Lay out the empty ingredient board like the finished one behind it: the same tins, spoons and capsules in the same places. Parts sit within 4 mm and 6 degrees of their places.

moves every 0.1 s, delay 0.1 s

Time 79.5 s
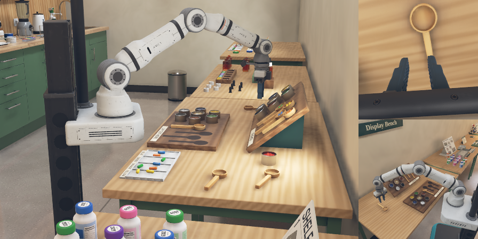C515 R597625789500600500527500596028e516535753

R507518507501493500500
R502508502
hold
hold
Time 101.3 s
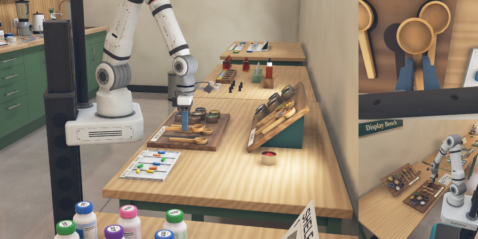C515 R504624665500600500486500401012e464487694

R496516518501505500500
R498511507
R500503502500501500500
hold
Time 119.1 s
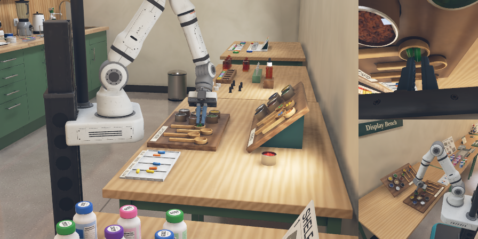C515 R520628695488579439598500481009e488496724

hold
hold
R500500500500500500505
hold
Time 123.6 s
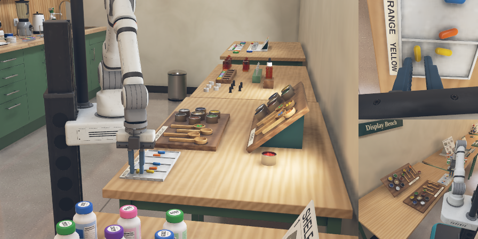C515 R468636587500600500600500493018e452509649

hold
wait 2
R500500500500500500491
hold
hold
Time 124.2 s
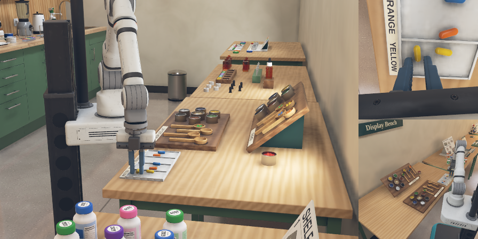C515 R467636587500600500600500493010e452509649

hold
R500493501
R501481501
R505470508498500500500
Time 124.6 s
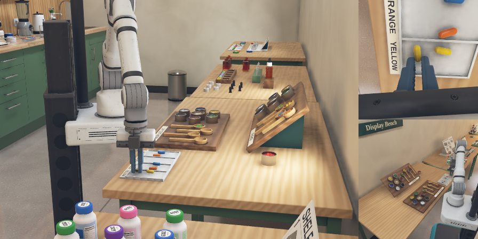C515 R468632587500600500600500493009e451507651

R511465519495501500500
R518470531493501501500
R523480538492502501500
R526490542491502501500
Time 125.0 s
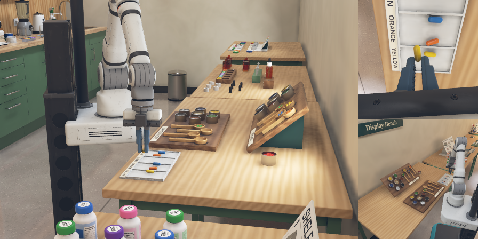C515 R475620599499600490600500491009e453496667

R526495543491502501500
R526498543491502501500
R526500543490502501500
R526500543490502501500
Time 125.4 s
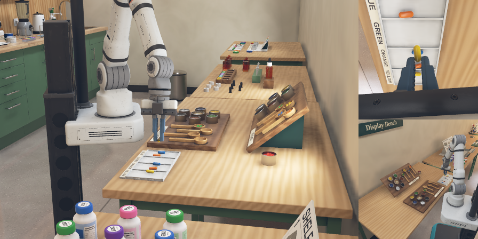C515 R484619615497597478599500488009e455490678

R526499543490502501500
R526499543489502502500
R526499543489503502500
R527499543489503501500
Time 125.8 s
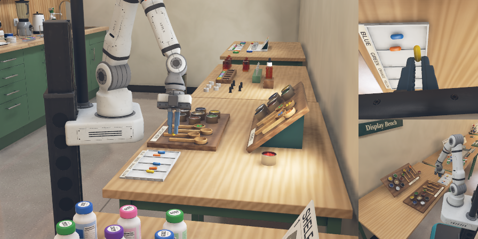C515 R496618634494592462599501486009e460487691

R527499542490502501500
R526499543490502501500
R526499544491503501500
R526500544491502501500
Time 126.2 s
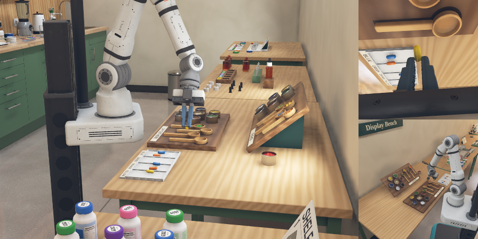C515 R507618653490585448598501483009e467487701

R526500544492502501500
R525503543493502501500
R524507540493502502500
R520512532495501501500
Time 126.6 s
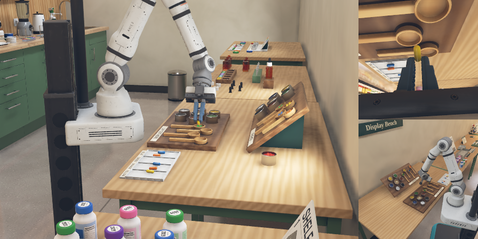C515 R518618672487577438598500480009e478491711

R513516521497501501500
R505513510
R502507503
hold
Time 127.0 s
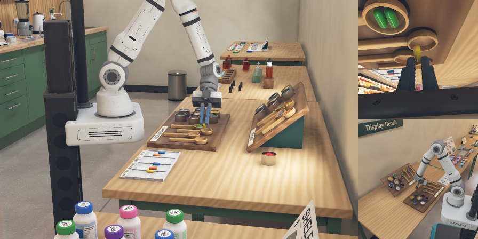C515 R523624680485574435598501479009e489497718

hold
hold
R500504500500499500500
R501507500
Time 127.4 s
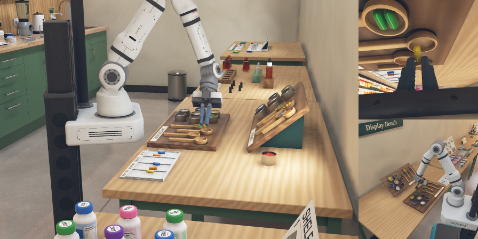C515 R523624680485575435598501479009e489497718

R501508500500499499500
R500506499
R499504498
R500503497
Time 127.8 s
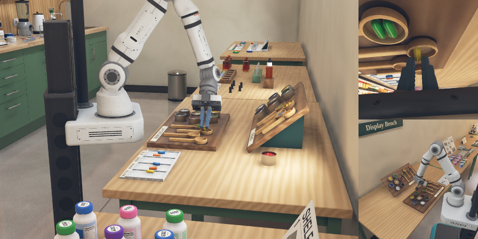C515 R523627680487575435598500480009e492498717

R500502498
hold
hold
R500500500500500500505
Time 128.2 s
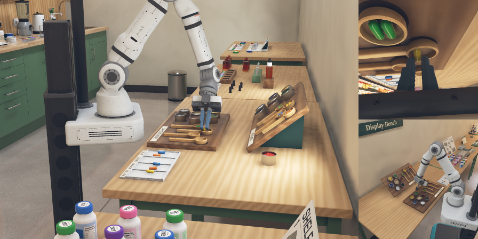C515 R523628679487575435598500480009e492499717

hold
hold
hold
hold
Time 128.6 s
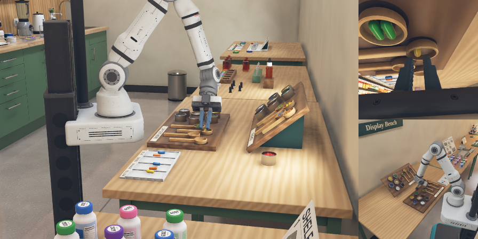C515 R523628679487575435598500480014e492499717

hold
R497491496
R493483489501503500500
R484485476505510499500
R476493464508518498500
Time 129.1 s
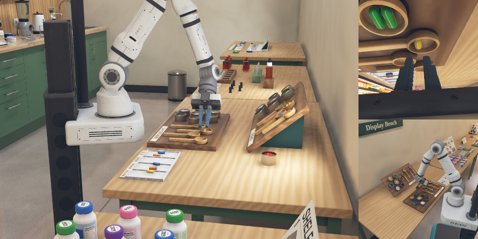C515 R521623676485576436597500477014e486495713

R473498459510523496500
R473499460510526494500
R473500462510527494500
R475501463510527493500
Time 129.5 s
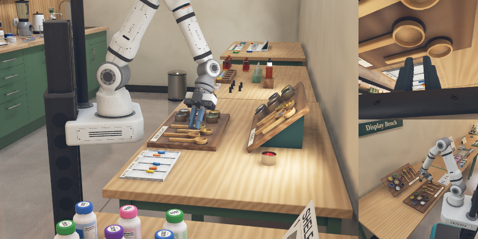C515 R511623661472584454586500449014e481493702

R477501464509527491500
R478501465507527490500
R479501465506527490500
R480501465506527490500
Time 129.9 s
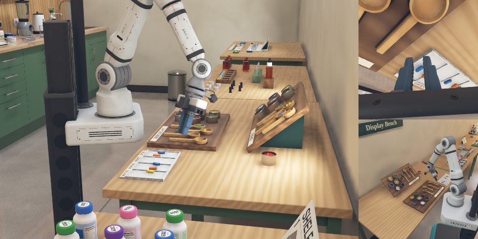C515 R501623645470593478558500418014e474493689

R480501464505527489500
R479501462503527488500
R479501460501527488500
R479502458500526488500
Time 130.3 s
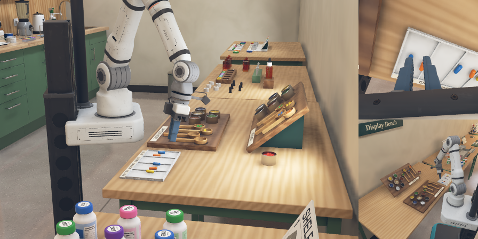C515 R492624629481598496520500402014e466494678

R479504459500523489500
R480507461499520491500
R485511471499514494500
R491513481499508496500
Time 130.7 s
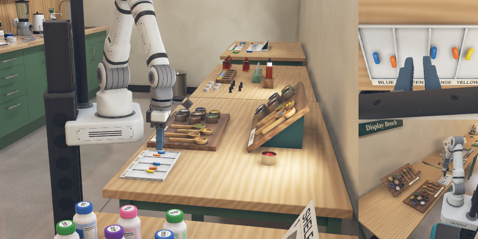C515 R482626609498600501482500402014e457498665

R496509491
R499503498499501500500
hold
hold
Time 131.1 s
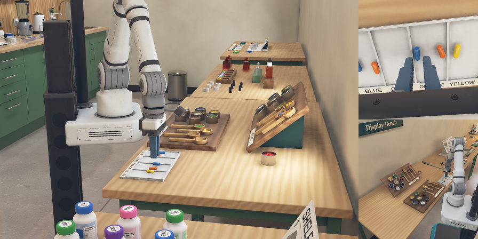C515 R480629606500600500477500403014e457499662

R496507501500500500504
R492514502
R493516502
R497512501
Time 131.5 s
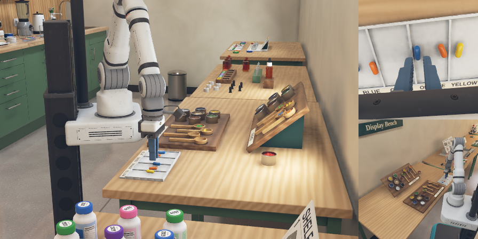C515 R479632606500600500477500403018e457500661

R499507501
hold
hold
R500500500500500500491
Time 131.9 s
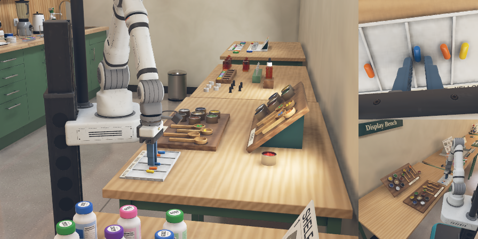C515 R478636607501600499477500403018e457502659

hold
hold
hold
R500493500500501501500
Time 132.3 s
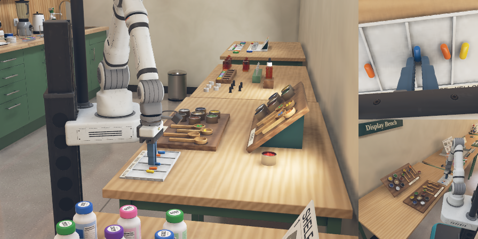C515 R478636607501600500477500403010e457502659

R501481502501502501500
R505472511501508504500
R511471525503518508500
R517476535505525511500
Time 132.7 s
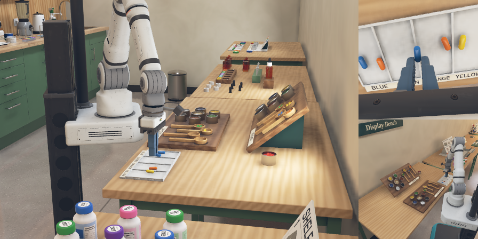C515 R479627610496600501468500405010e457498664

R518485539507528512500
R518492540508529511500
R519497540509529510500
R519499539510529509500
